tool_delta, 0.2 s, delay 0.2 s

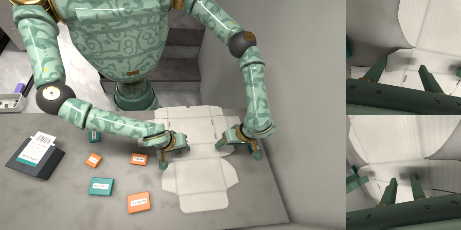R 96 659 209, 57 82 4, -82 57 -7, 30. L 278 645 224, -15 99 -3, -99 -15 -8, 75. Base. Camera 685, 7 87 49, 100 -8 0

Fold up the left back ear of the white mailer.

R499501504501500500500 L501530471465500500464 B500500500
